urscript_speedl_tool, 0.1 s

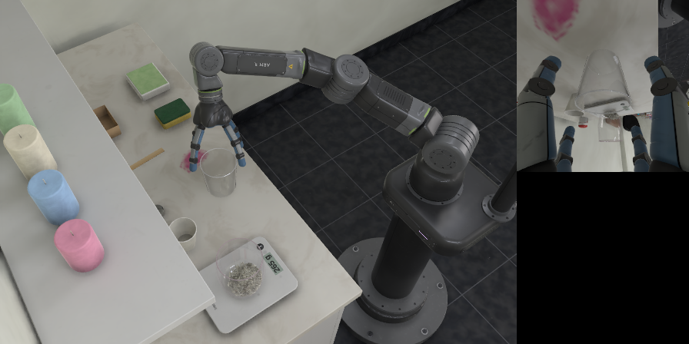R -126 1075 829, 6 87 -49, 76 -35 -54, 150, tips 0 -86 147, 86 0 147, 0 86 147, -86 0 147. Camera 1193, -1 81 58, 100 2 0

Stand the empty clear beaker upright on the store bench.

speedl(in_tool([0.000, 0.046, -0.098, 0.00, 0.00, 0.00]), a=5)
rq_move(1)
set_thumb([0.000, 0.000, 0.000])
set_index([0.000, 0.000, 0.000])
set_middle([0.000, 0.000, 0.000])
set_ring([0.000, 0.000, 0.000])
